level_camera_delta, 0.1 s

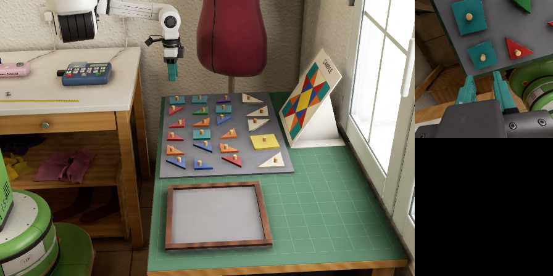R -153 798 1833, 0 100 0, -8 0 -100, 30. Base. Camera 1652, -1 51 86, 100 3 0

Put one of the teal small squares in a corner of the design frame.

R507541499500502500500 B500500500
